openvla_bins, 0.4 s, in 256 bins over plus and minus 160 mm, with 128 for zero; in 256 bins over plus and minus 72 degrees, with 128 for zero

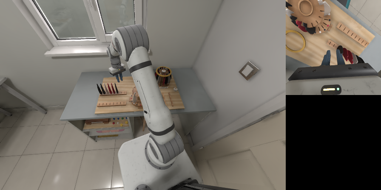R -184 -121 820, 3 70 71, -75 48 -44, 19. Base. Head -20 52. Camera 760, 0 -62 -78

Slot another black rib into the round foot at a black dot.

94 135 140 121 166 165 44 128 128 128 128 128
